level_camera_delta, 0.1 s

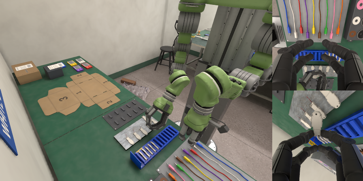R 85 545 467, -48 77 -41, 87 46 -16, 10, tips 19 -13 146, 18 12 146, -18 6 143, -18 -6 143. L 219 470 345, 0 100 0, -75 0 -67, 17, tips 19 17 146, 18 -17 147, -18 -17 147, -18 17 147. Base. Camera 636, 1 59 81, 100 -2 0

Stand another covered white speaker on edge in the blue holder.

R512497480497469534490t500510495i500485494m500492496r500509496 L466488531500500497501t500500500i500500500m500500500r500500500 B500500500
